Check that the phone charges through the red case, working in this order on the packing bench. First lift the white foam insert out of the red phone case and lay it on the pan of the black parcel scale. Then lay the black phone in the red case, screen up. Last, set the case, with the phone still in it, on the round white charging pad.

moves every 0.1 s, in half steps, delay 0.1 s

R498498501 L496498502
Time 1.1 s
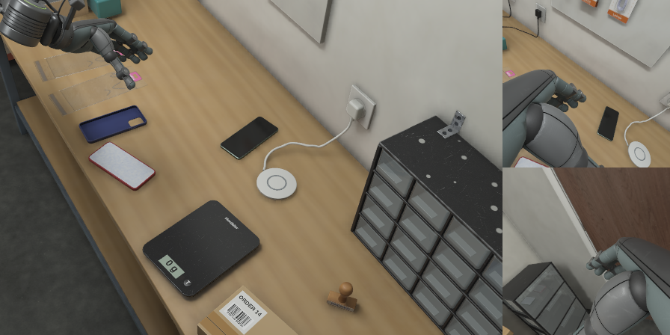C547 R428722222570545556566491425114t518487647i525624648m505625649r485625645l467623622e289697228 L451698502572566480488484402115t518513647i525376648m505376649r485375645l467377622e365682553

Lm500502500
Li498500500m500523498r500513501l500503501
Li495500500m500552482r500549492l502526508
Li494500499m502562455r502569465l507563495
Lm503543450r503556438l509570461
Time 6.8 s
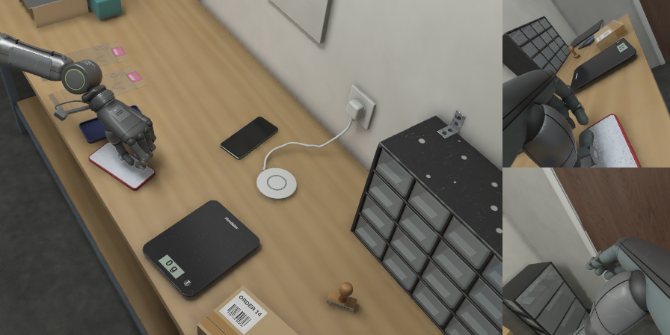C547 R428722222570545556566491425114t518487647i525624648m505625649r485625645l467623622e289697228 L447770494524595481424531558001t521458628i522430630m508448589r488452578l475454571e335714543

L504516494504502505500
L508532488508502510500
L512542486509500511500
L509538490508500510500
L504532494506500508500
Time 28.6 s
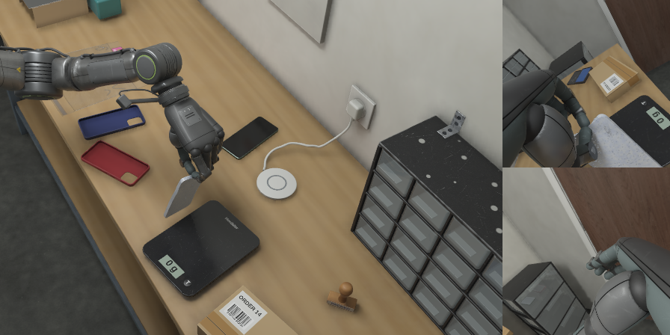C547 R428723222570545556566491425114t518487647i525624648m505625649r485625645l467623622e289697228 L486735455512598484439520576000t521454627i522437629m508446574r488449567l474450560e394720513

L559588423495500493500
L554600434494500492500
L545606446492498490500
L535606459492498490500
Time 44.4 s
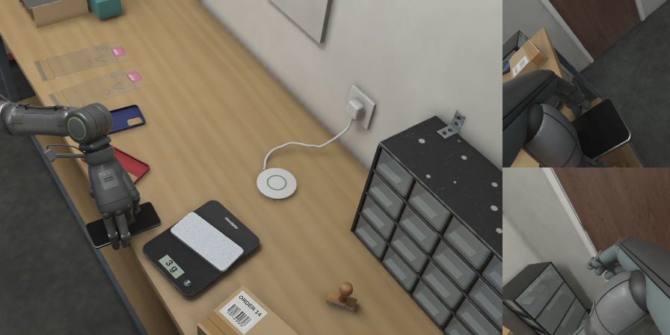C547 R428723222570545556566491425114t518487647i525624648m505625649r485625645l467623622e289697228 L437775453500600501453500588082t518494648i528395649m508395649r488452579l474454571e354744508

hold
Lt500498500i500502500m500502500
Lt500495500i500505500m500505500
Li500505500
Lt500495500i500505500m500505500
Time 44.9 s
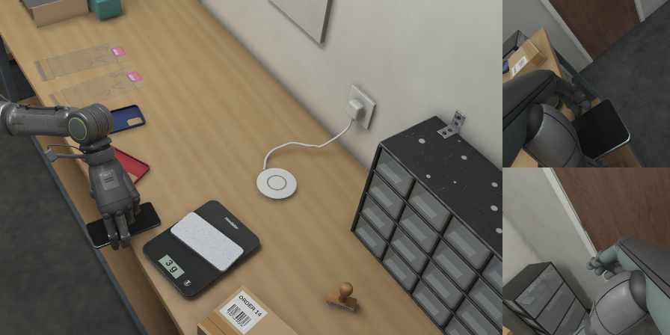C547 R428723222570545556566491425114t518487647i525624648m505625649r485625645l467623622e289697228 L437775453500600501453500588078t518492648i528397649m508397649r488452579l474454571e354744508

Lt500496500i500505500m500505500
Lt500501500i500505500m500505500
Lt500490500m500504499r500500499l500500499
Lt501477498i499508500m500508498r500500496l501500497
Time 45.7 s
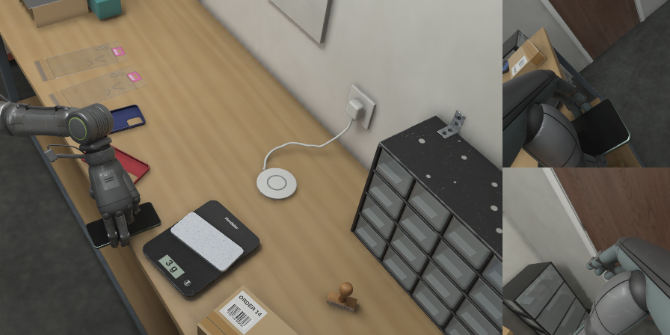C547 R428723222570545556566491425114t518487647i525624648m505625649r485625645l467623622e289697228 L437775453500600501453500588067t518487648i528402649m508402649r488453575l475453567e354744508

Lr500499497l500499497
Li499516498r500499497l500500497
hold
Lr499499497l500499498
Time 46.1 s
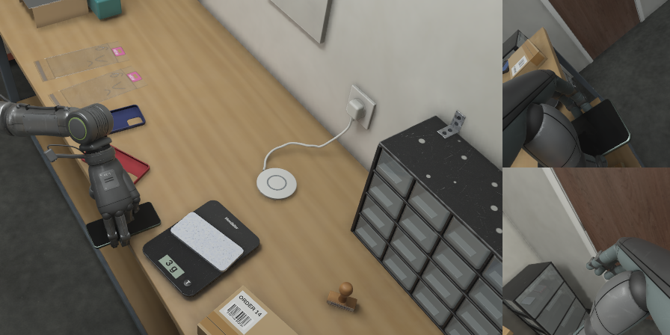C547 R428723222570545556566491425114t518487647i525624648m505625649r485625645l467623622e289697228 L437775453500600501453499588067t518487648i528402649m507402649r489452570l475452563e354744508

hold
hold
Lr500498499l500499499
L498500505
hold
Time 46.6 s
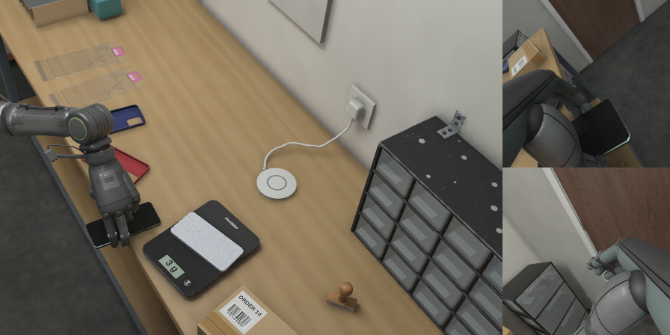C547 R428723222570545556566491425114t518487647i525624648m505625649r485625645l467623622e289697228 L437775453500600501453499588067t518487648i528402649m507402649r488450567l474451561e354744508

hold
hold
hold
L500488504499498498500
L502478506501496497500
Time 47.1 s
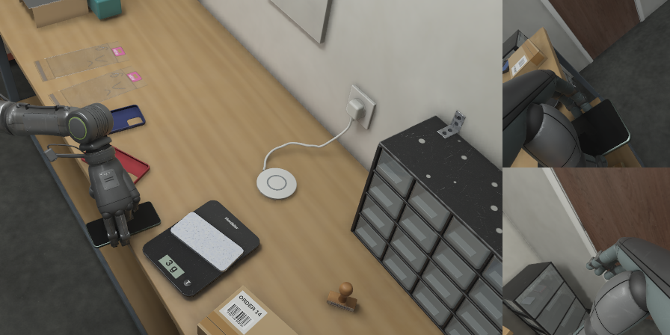C547 R428723222570545556566491425114t518487647i525624648m505625649r485625645l467623622e289697228 L437775453500600501453499588067t518487648i528402649m507402649r488449567l474450561e354744509

L507466512502490495500
L513464516504484494500
L514466518504480494500
L514472518502480495500
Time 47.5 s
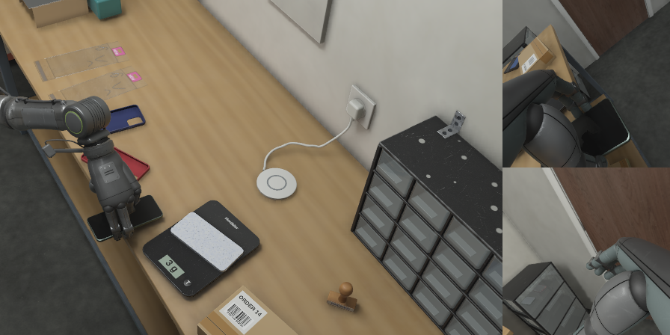C547 R428723222570545556566491425114t518487647i525624648m505625649r485625645l467623622e289697228 L438770455502600502448499585067t518487648i528402649m507402649r488449567l474450561e354742511

L510482513
hold
hold
hold
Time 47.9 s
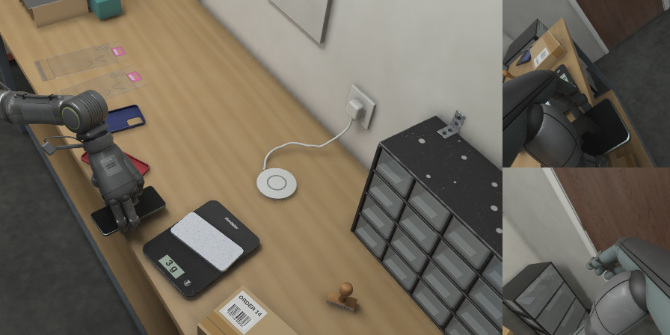C547 R428723222570545556566491425114t518487647i525624648m505625649r485625645l467623622e289697228 L440767457504600503442500581067t518487648i528402649m507402649r488449567l474450561e355740514

hold
L498494512502490499500
L500490522502480499500
L501486534500470500500
L502486540500462500500
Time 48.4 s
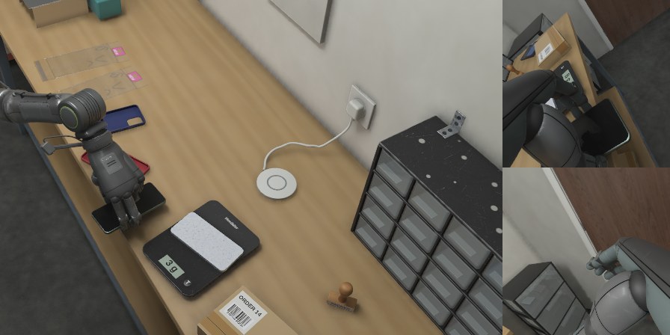C547 R428723222570545556566491425114t518487647i525624648m505625649r485625645l467623622e289697228 L441766459504600504436499577067t518487648i528402649m507402649r488449567l474450561e354740515

L501488543500456500500
L501488543500454500500
L500488541499452498500
L498490542501452497500
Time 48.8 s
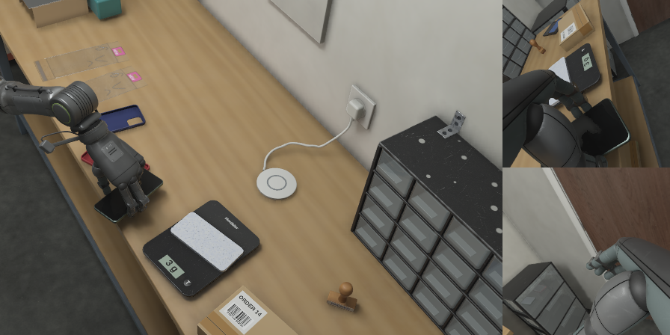C547 R428722222570545556566491425114t518487647i525624648m505625649r485625645l467623622e289697228 L441765466502600504419499558067t518487648i528402649m507402649r488449567l474450561e351737519

L497494540502452499500
L497494538502452499500
L496496536500452500500
L495496535502454499500
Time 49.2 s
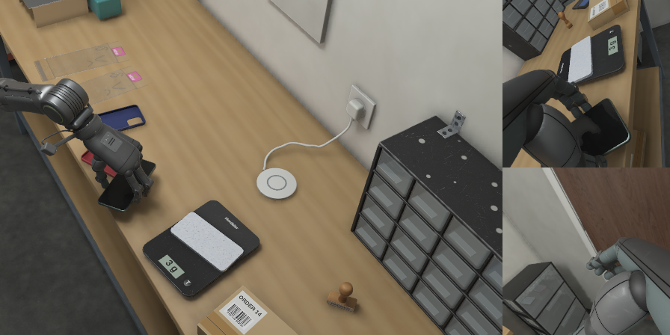C547 R428722222570545556566491425114t518487647i525624648m505625649r485625645l467623622e289697228 L441764472501600505406500533067t518487648i528402649m507402649r488449567l474450561e347736521

L495496535502454499500
L495496535502452499500
L495496535500452500500
L495498535500452500500
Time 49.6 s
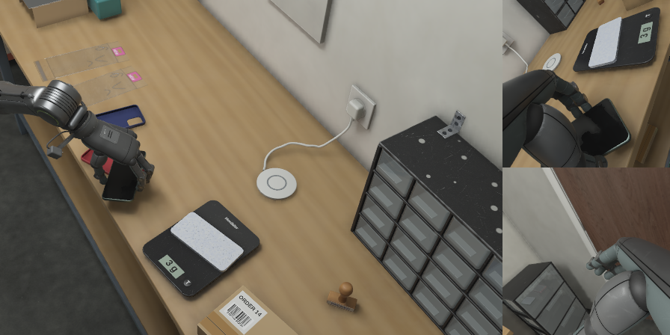C547 R428723222570545556566491425114t518487647i525624648m505625649r485625645l467623622e289697228 L440763478500600505400500506067t518487648i528402649m507402649r488449567l474450561e345737520

L494498533502452499500
L494498533502452499500
L494498533503452501500
L494500533501454502500
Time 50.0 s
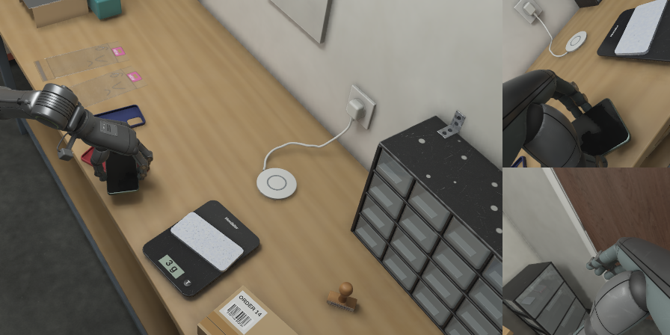C547 R428723222570545556566491425114t518487647i525624648m505625649r485625645l467623622e289697228 L439763484499600504403500477067t518487648i528402649m507402649r488449567l474450561e345740517

L494500533501454502500
L494500533502452499500
L492502534502452499500
L492504534502452499500
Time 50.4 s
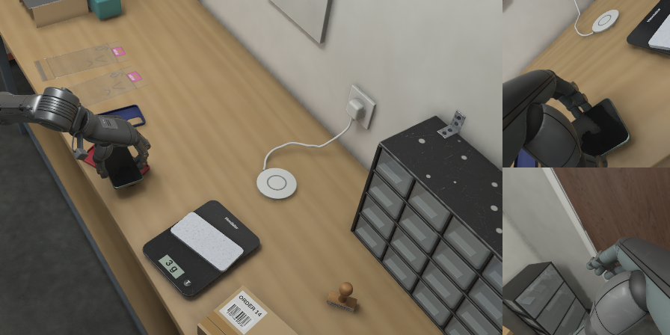C547 R428723222570545556566491425114t518487647i525624648m505625649r485625645l467623622e289697228 L439764489498600504413500451067t518487648i528402649m507402649r488449567l474450561e347741514

L493506535501452502500
L495506535501454502500
L495508535501456502500
L494510533502460499500
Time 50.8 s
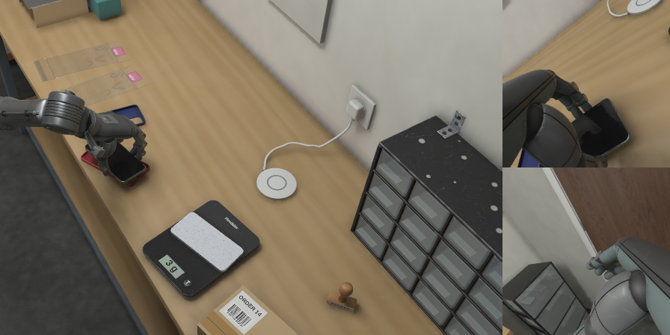C547 R428723222570545556566491425114t518487647i525624648m505625649r485625645l467623622e289697228 L438765494496600503430499429067t518487648i528402649m507402649r488449567l474450561e349743511

L494512526502468499500t501469495m500516497r500499499
L494512522500476500500
L496514517501484502500
L497514514501488502500
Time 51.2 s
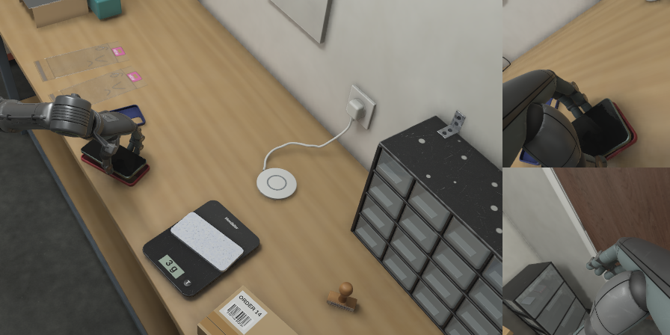C547 R428723222570545556566491425114t518487647i525624648m505625649r485625645l467623622e289697228 L437767499496600502444500417067t518487648i528403649m508402650r488449567l474450560e351744510

hold
L498504505
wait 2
L501502502
L501506502499500498500
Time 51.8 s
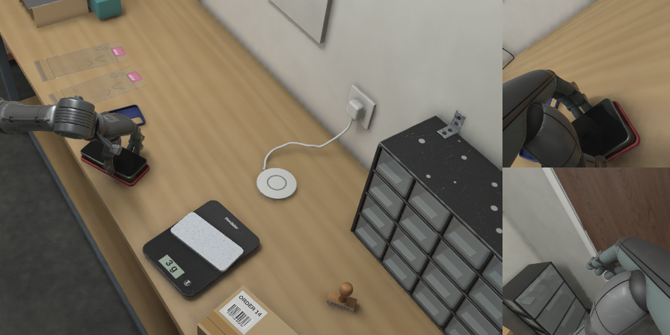C547 R428723222570545556566491425114t518487647i525624648m505625649r485625645l467623622e289697228 L437769500495600502447500415067t518487648i528403649m508402650r488449566l474450560e351744509

L501508502
L499508503498500496500
L499506503
L498506501t501476497i499512499m500512497
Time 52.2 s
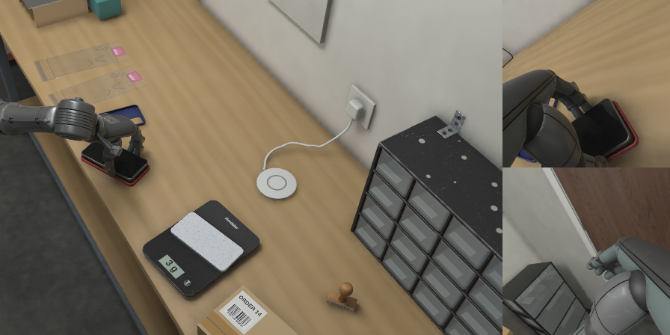C547 R428723222570545556566491425114t518487647i525624648m505625649r485625645l467623622e289697228 L437770500496600502447500415067t518487648i528403649m508402650r488449566l474450560e350744509

L498504501499500498500t500492500i500504500m500504500
Lt500501500i500499500m500499500
hold
Li500499500m500499500
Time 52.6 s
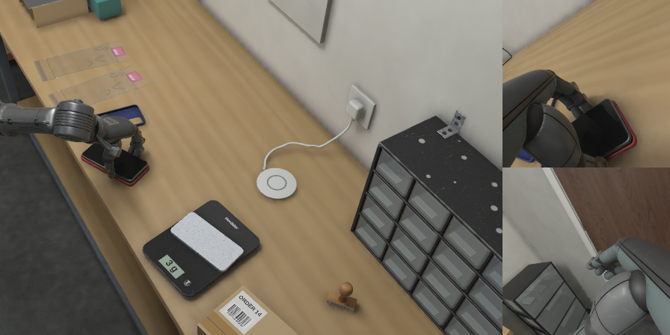C547 R428723222570545556566491425114t518487647i525624648m505625649r485625645l467623622e289697228 L437771500498600502447500415071t517489648i528401649m508401650r488449566l474450560e349745508

Lt501500500i500499500m500499500
Lt500502500i500497500m500497500
Lt500506500i500493500m500494500r500502503l501502502
Li500494500m500495499r500501504l500501504
Lt500503500i500498500r500503505l501503505
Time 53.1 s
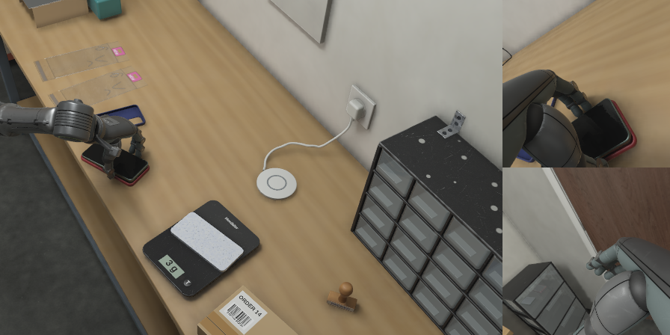C547 R428723222570545556566491425114t518487647i525624648m505625649r485625645l467623622e289697228 L437771500498600502447500415077t518492648i528397649m508397650r488449567l474451561e349745508

Lr500502507l501501506
Lt500499500r500500505l500500504
Lr500499504l500500504
Lr500500503
